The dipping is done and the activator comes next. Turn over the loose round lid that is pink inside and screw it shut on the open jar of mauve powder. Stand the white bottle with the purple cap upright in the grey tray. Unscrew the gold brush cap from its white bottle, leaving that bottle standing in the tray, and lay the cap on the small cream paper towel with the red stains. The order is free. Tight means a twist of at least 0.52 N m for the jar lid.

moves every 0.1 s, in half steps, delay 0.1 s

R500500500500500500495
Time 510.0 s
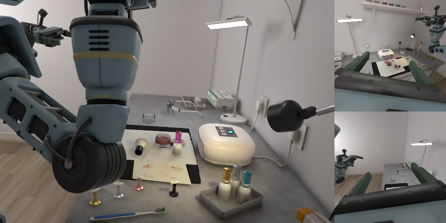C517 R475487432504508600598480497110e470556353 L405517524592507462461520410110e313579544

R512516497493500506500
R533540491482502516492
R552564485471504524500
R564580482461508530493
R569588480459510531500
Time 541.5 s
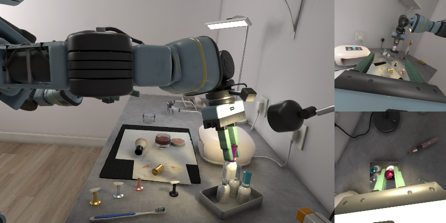C517 R544568393526593474429500429021e475515351 L471557468578500437437499422085e356580525

hold
hold
hold
R499524502
R499554502
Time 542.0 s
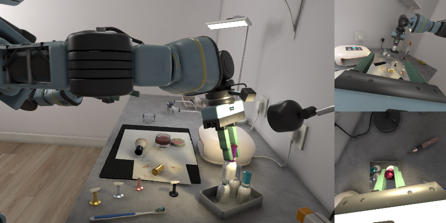C517 R544570393526593474429500429021e475515352 L471557468578500437437499422085e356579525

R499576502
R497582501e507516508
R497568501e507518508
R498548499e504506506
R500532500e504502506
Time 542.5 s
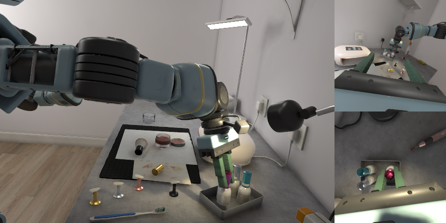C517 R543588394526593474429500429021e477518354 L471557468578500437437499422085e356579525

R500522500
R500514500
R500504500
hold
hold
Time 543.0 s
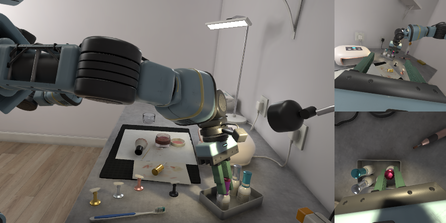C517 R544592394527593474429500429021e477518355 L471557468578500437437499422085e356579525

R500500500
hold
hold
hold
R500502500500500500515
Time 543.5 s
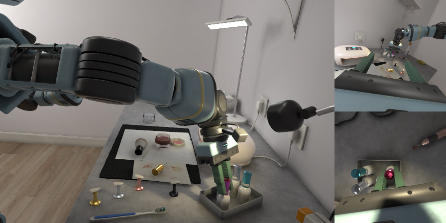C517 R544592394526593474429500429021e477518355 L471557468578500437437499422085e356579525

hold
hold
hold
R500488500
R500464500
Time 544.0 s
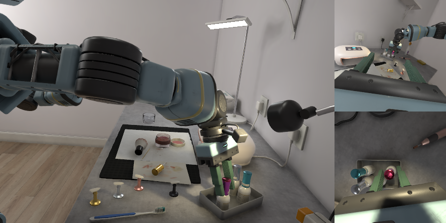C517 R544591394526593474429500429036e477518355 L471557468578500437437499422085e356579525

R500438504502498501500
R494422517501492503503
R488426539500482504508
R478454569501468507500
R470482590501460507506
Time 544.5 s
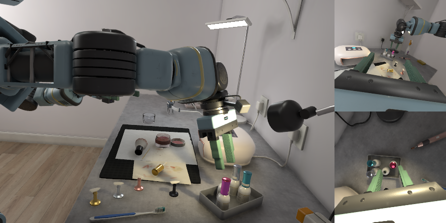C517 R542575400526594478437499422044e476515353 L471557468578500437437499422085e356579525

R467498597502456505500
R466502599504454506506e514482540
R466500599504454506500e513484542
R468500600503454504506
R467500602502454501500
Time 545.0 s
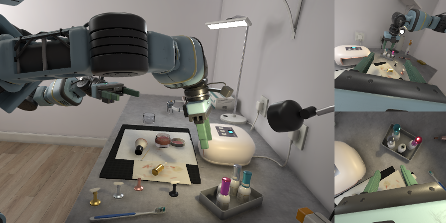C517 R533574427528596492476498403061e480508364 L471557468578500437437499422085e356580525

R466500599503454499506
R466500599503454499500
R467500597503454499506e509490555
R469498598504454497500e508494557
R469500598503456495505e506494558
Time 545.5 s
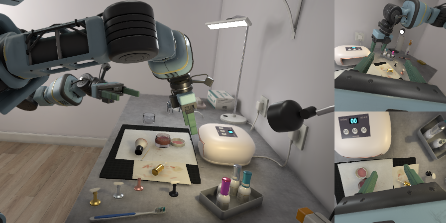C517 R523574455529595506520500402074e483503379 L471557468578500437437499422085e356579525

R469506598503458495500
R470516596503464495500
R473532589502476496500
R477544576501486498500
R484544557
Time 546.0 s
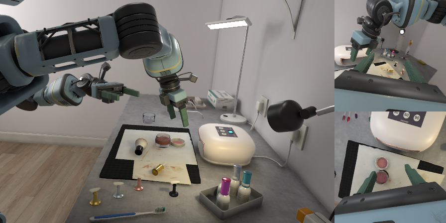C517 R515581483529594517550500414079e484503402 L471557468578500437437499422085e356579525

R489534537
R496516518
R500504504
hold
hold
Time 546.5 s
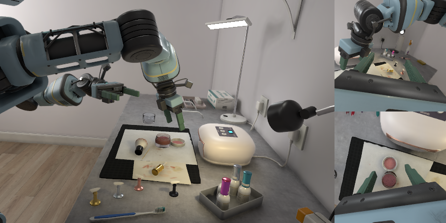C517 R513586488530594517551500414079e483505408 L471557468578500437437499422085e356579525

hold
hold
hold
R499500497
hold
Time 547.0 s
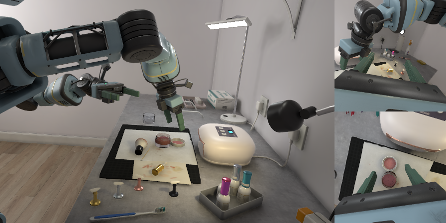C517 R513586488530594517551500414079e483505408 L471557468578500437437499422085e356579525

hold
hold
R512526508
R520556514500500500497e504538524
R518572513e504546524
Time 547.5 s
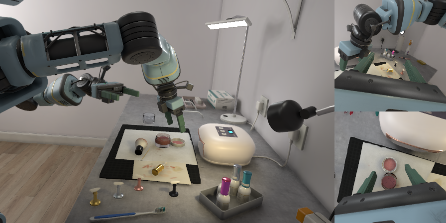C517 R515590489529594517550500414079e483506409 L471557468578500437437499422085e356579525

R513568510501500498496
R506552505
R502534501
R500518500500498500500
hold
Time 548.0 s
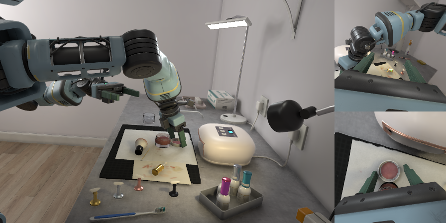C517 R517604491530594517550500414072e484516414 L471557468578500437437499422085e356579525

hold
hold
R501500498500500500460
R501500498500500500460
R500500500500500500460
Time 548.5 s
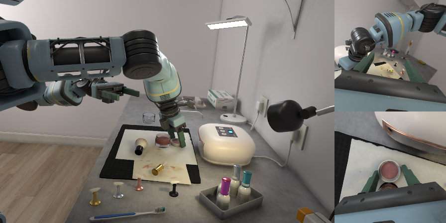C517 R517604491530594517551500414058e484516414 L471557468578500437437499422085e356579525

R500500500500500500490
R500500500500500500490
R500500500500500500490
hold
hold
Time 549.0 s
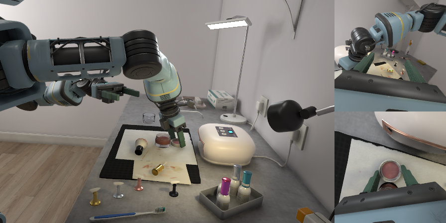C517 R517604491530594518551500414057e484516414 L471557468578500437437499422085e356579525

hold
hold
hold
hold
R499500502
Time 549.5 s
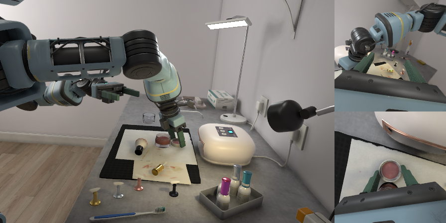C517 R517604491530594518551500414057e484516414 L471557468578500437437499422085e356579525

hold
hold
hold
R500470500
R500438500
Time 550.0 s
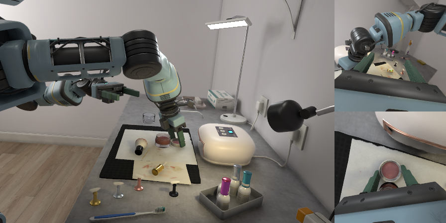C517 R517602491530594517551500414057e484515414 L471557468578500437437499422085e356579525

R497414496500494500500
R493408486500488500500e501458456
R482414463499484502500e503462433
R473428441499484502500e503468415 L503500499
R468438427500484500500 L511500490
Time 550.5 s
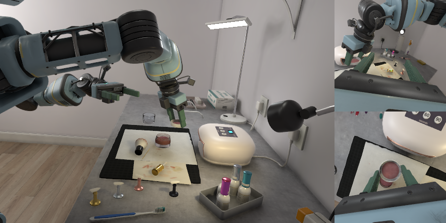C517 R514581485528594520559500419057e484505404 L471557468578500437437499422085e356580525

R465444424500484500500 L525498481
R465448419499484502500 L537498473
R467446420499484502500 L544498468500500500497
R465446419499484502500 L548498463
R463448425499484502500 L551498462
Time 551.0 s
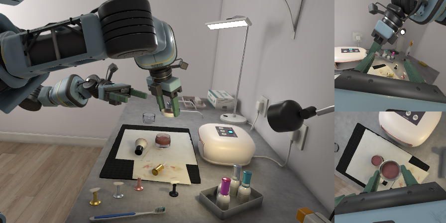C517 R505565463525594525571500429057e481501376 L480556462577500436436499423082e364577520

R452454446499486502500e483522432 L550500464
R442464472500488500500 L546500469500498500500
R443480504 L536498475
R453492524 L526498483
R474500521 L512500493
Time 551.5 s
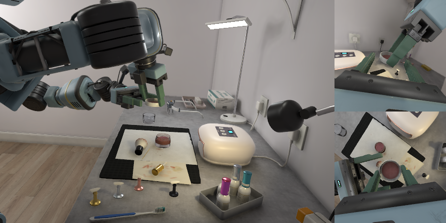C517 R491555456522594527577500437057e478502363 L492556452578500437437500422082e375572507

R492502507499500502500
L500502500
hold
L500502500500500500486
L497500501
